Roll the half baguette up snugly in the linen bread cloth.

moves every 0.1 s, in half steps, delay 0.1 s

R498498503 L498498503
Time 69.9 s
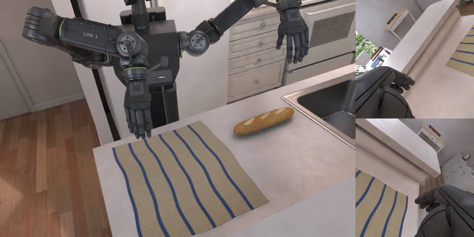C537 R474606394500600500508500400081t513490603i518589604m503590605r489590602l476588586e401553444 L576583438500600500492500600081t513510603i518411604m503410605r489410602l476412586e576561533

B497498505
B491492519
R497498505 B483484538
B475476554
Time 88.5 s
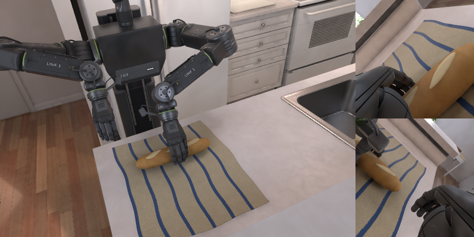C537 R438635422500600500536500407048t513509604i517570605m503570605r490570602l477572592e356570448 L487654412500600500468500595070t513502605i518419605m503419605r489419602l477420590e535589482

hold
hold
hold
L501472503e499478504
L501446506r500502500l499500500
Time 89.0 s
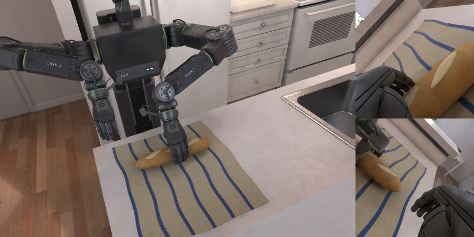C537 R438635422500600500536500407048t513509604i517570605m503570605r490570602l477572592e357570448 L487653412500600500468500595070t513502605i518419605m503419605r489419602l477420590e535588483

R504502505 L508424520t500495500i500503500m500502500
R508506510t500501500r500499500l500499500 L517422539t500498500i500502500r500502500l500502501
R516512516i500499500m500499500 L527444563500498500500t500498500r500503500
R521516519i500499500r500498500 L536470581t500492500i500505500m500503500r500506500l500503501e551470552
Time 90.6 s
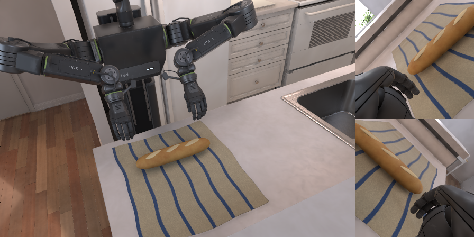C537 R448644431500600500536500407041t512513604i517566605m504566605r490567602l477567591e370570441 L505644453500600500464500593039t513485604i518435605m504432605r489433602l477432592e559577513

Lt500502500i500499500m500502500
hold
hold
hold
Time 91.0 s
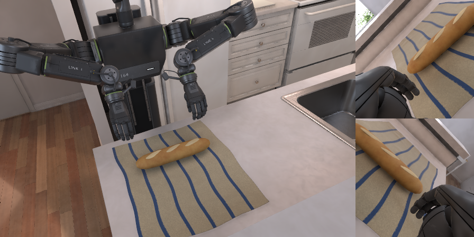C537 R448644431500600500536500407041t512513604i517566605m504566605r490567602l477568591e370570441 L505644453500600500464500593039t513486604i518435605m504434605r489433602l477432592e559577514

R497500501
hold
hold
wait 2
R498524503496500499500e511510491 L498524506496500499500
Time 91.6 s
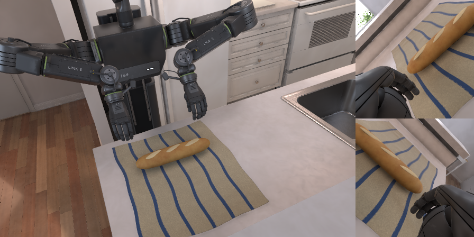C537 R448644430500600500536500407041t512512604i517566605m504566605r490567602l477568591e370570441 L505644453500600500464500593040t513487604i518435605m504434605r489433602l477432592e559577514

R498550503492500497500e520524482 L496550509492500497500
R499564504492500497500 L496564512492500497500
R501562503 L496564509494500498500
R499554504497500498500 L498556506
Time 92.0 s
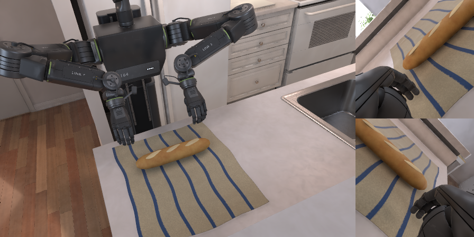C537 R448651430501600497536497407041t512512604i517566605m504566605r490567602l477568591e372573439 L505651454501600497464503593040t513487604i518434605m504434605r489433602l477432592e559580512

R498546503 L498548506
R498532503 L498532503498500499500
hold
hold
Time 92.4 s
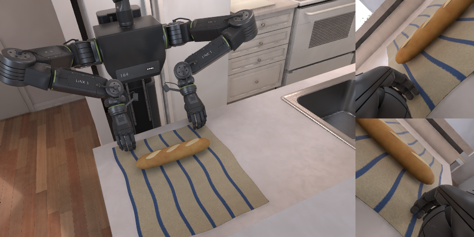C537 R448657431502600496536496407040t512513604i517566605m504566605r490567602l477568591e374578436 L505657454501600496464504593039t512486604i518434605m504434605r489433602l477432592e559585509

Lt500502501
Rt501499501
Lt501503501
R499508497t501501501i500499500m500499500r500497500l500498500 L503508499t501500501i500501500r500503500l500502500
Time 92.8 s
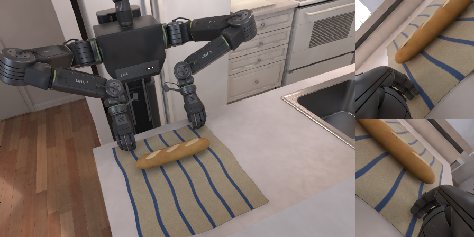C537 R448657431502600497536496407040t512514604i517566605m504566605r490567602l477567591e374578436 L505657454501600496464504593039t512486604i518435605m504434605r489433602l477432592e559585509

R501506496t501506500i500496500m500498500 L504506498t501494500i500504500m500502500
R502504494t502511498i500494499m500497499r500496500l500496500 L503504495t501489498i500506499m500503499r500504500l500504500
R503504492t502516497i500493499m500496499 L505504493t501485497i500507499m500504499r500503500
R504504491t502513498r500496500l500496500 L504504491t501488498r500504500l500504500
R503502492t501511498i500495499m500496499r500495500l500495500 Lt501490499i500505500m500504500r500505500l500505500
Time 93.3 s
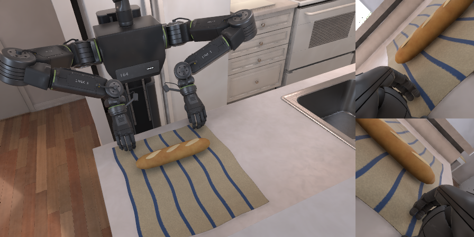C537 R448658430502600497536496407025t513523603i517559604m504562604r490563602l477564591e374578436 L505658453501600496464504593024t513476602i518441604m504437604r490438602l477436592e559586509

R501500496t500507499i500496500m500496500r500494500l500495500 L502500497t501493499i500504500m500504500r500505500l500505500
R501500496t500506499i500496500m500496500r500495500l500495500 L502500497t500494499i500504500m500504500r500505500l500505500
R501500496t500505499i500496500m500496500r500496500 L502500497t500494499i500505499m500505500r500505500l500505500
R501500496t500504499i500496499m500497500r500496500l500496500 L503500495m500504500r500504500l500504500
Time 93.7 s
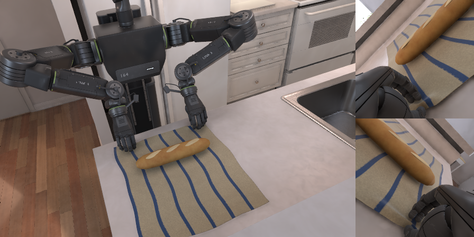C537 R449658429502600496536496407013t514531601i517555604m504558604r490557602l477558591e374579436 L506658452502600496464505593012t514469602i518446604m504441604r490443602l477441592e559586509

R501500496t500504499i500496499m500497500 L502500494t500496499i500504499m500504500r500504500l500504500
R502500494m500497500r500497500l500497500 L502500494t500497499i500503500m500503500r500503500l500503500
Rt500502500i500498500 L501500496t500496499i500503500m500503500r500503500l500503500
R502500497t500502500i500498500m500498500r500498500l500498500 L502500497i500503500r500503500
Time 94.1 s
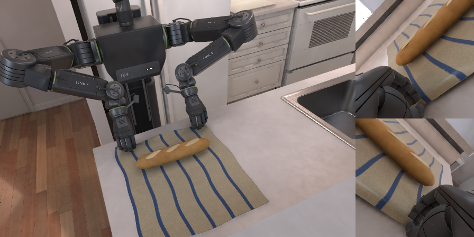C537 R449658428502600496536496407004t514535600i517550603m504554604r490553602l476554591e374579436 L506658451502600496464505593004t514465601i518450603m504446604r490448602l477446592e559586509

R502500497t500503500m500498500r500498500l500498500 Lt500497499m500502500l500502500
Ri500497500r500498500l500498500 L502500497t500496499i500503499m500502500r500502500l500502500
R501500496t500504499m500498500r500498500l500498500 Lt500495499m500502500r500502500l500502500
R501500496i500496499m500498500r500498500l500498500 L501500496i499504499m500502500l500502500
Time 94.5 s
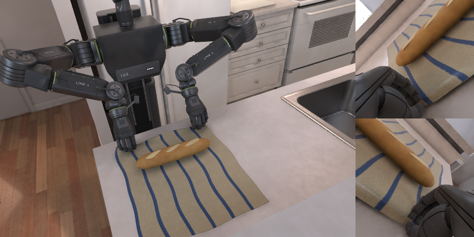C537 R449658427502600496536496407003t514536601i517550604m504552604r490550602l476552591e375579436 L506658451502600496464505593002t514464601i518452604m504448604r490451602l477449592e559586509

R502490494t500505498i500496499m500497500r500498500l501498500e502488504 L501490496r500502500
R502470494r500498500 L503470492t500495498m500503500l500502500e497478505
R506450485l500498500 L507450483502500501500t500494498i500506499r500502500e496468509
R511436474502500501500t500506498i500496499 L512438469m500503499e495458511
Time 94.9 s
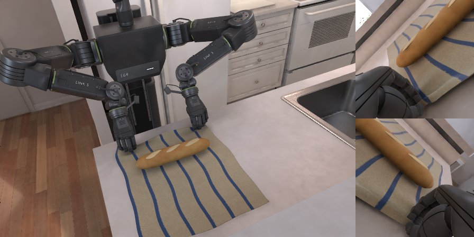C537 R449657426502600496536496407000t514536601i518548604m504550604r490548602l477550591e375577436 L507657450502600496464504593001t514464602i517451604m504450605r490453602l477451592e559585509

R515436461503500502500r500499500e489484509 L516438455505500503500t500493498i500506498l500501500
R517444454508500503500m500498499e492496504 L520444446506500502500i500507498m500503499r500502500l500502500
R517458458t500506498i499495498r500498500l500499500 L519456452506500502500
R510474471 L513472467t500492497
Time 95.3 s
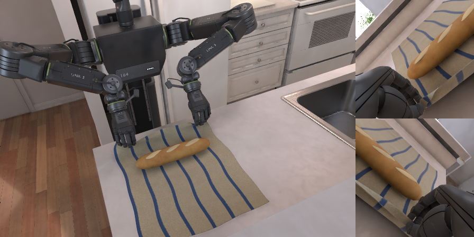C537 R452647421501600498536498407000t514536602i518549604m504549604r490547602l476548591e373573438 L509647444500600498464502593000t514463602i517451605m504451604r490454602l477453592e558579510

L505486486502500501500i500508497m500503499l500501500
Rm500497500 Lr500501500
hold
Rt501506498 Lm500504499
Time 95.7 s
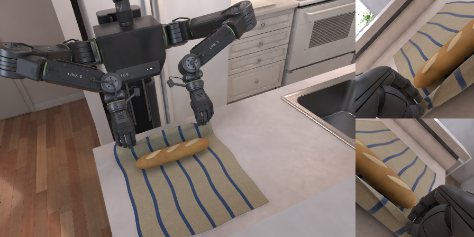C537 R453644417500600500536500407000t513536602i517549604m504549604r490545602l476547591e373573438 L511644440500600500464500593000t514464602i518452605m504451605r490456602l477454592e557577510

Rt501507498i500494499l500499500
hold
Ri500493498r500499500 L499500502l500501500
R499502502t501508497m500496499l501499500 L499502502t500491496
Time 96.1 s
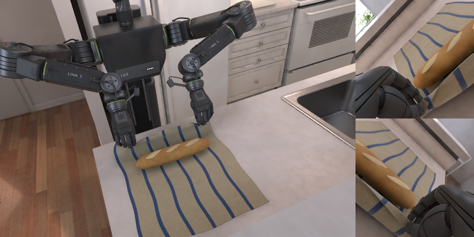C537 R453644417500600500536500407000t514536602i517549605m504548605r490545602l476547591e373573438 L511644440500600500464500593000t514464603i518452605m503452605r490457602l477455592e557577510

Rt501509497i500493498r500498500
hold
Ri500492497l500499500
Rt501510496m500496498l500498500
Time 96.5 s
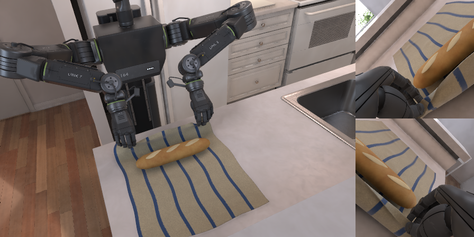C537 R453644417500600500536500407000t514536603i517549605m503548605r490543602l477546591e373573438 L511644439500600500464500593000t514464602i518452605m503452605r490457602l477455592e557577510

Rr500499500
hold
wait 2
R508488481 L508490481
R516480460 L516480460
